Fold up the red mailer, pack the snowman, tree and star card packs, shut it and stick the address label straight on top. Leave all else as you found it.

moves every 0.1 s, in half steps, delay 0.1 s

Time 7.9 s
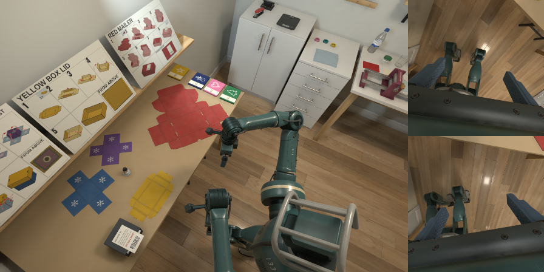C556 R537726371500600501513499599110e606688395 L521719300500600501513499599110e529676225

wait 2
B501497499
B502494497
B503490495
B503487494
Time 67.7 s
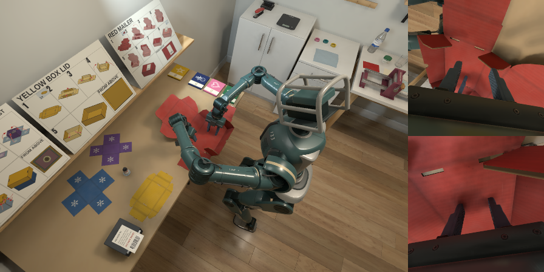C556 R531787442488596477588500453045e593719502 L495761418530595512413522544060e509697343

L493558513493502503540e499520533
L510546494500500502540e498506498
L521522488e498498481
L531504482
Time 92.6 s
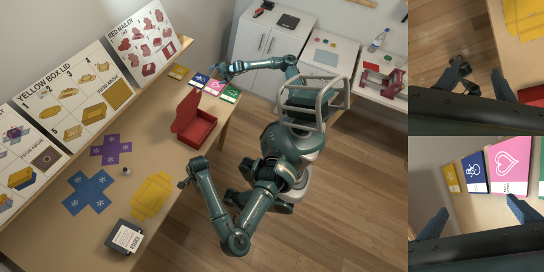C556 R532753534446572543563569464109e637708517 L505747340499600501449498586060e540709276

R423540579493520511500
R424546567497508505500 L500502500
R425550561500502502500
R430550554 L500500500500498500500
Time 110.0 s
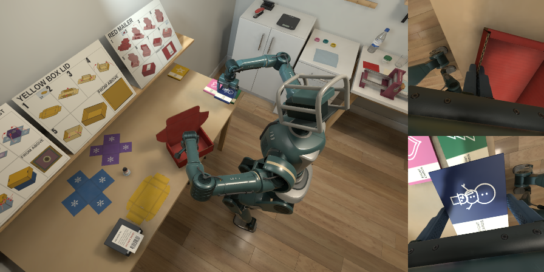C556 R552759498500600500587500451106e625703515 L500776395500600500441500580003e510696327

L552500577502466500500e496488575
L551500575502468500500e499492576
L544500567500470500500
L540498560500474500500
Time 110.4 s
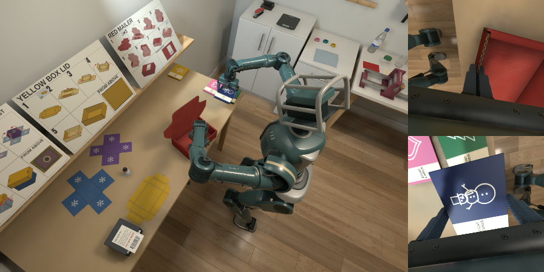C556 R552759498500600500587500451106e625703515 L510776410500600500425500566003e510694339

L532500550500480500500
L526500541502484500500
L519500533502486500500
L516500528500488500500
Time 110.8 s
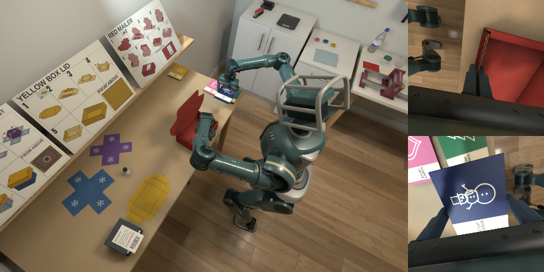C556 R552759498500600500587500451106e625703515 L518776422500600500414500552003e511694352

L512500519
L505500507500498500500
hold
hold
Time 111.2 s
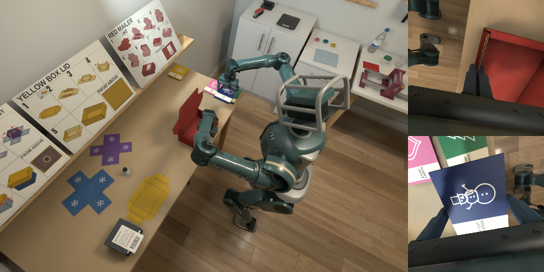C556 R552759498500600500587500451106e625703515 L520776425500600500412500548003e511694355

L500500500500500500540
L500498500500500500540
L500498500500500500537
L500500500
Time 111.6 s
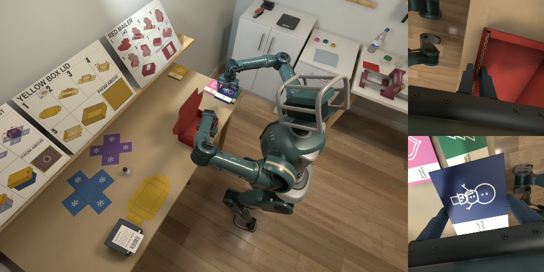C556 R552759498500600500587500451106e625703515 L520776425500600500412500548017e511694355

hold
hold
hold
hold
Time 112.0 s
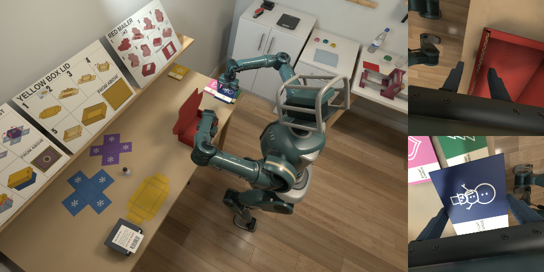C556 R552759498500600500587500451106e625703515 L520776425500600500412500548045e511694355

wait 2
L500488500
L500470500
L498454500
L500450500
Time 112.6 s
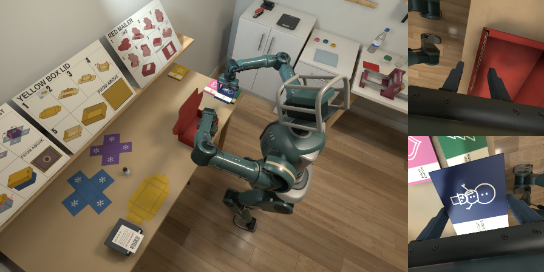C556 R552759498500600500587500451106e625703515 L520771425500600500412500548045e512692354

L501444488500504500500e507466477
L502432466500510500500
L498432434500516502500
L491450404500520500500
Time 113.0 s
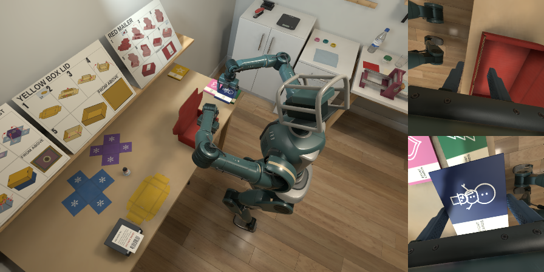C556 R552759498500600500587500451106e625703515 L520759420500600501415500552045e513686349

R486500480 L481470385500520500500
R463500445 L477482376498520500500e512506372
R447502416 L476486372498520500500e523514370
R441502407 L476488372498520500500e533524372
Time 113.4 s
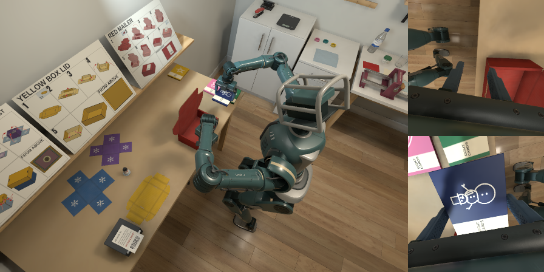C556 R545759489500600500587500451106e616702513 L515752392500600501425499566045e516686317

R441502407 L476490372498520500500
R441502409 L476490372498520500500
R443504407 L476490372498522500500
R443502407 L474490371498522500500
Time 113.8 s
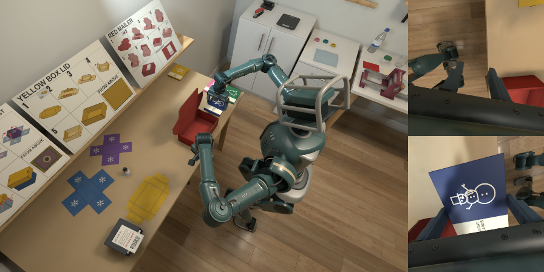C556 R534760471500600500587500451106e602702507 L511750369500600501434499575045e523693297

R442502409 L474488371496520499500
R441502409 L476488372496520499500
R441502409 L482492400498516500500
R443502407 L491498449
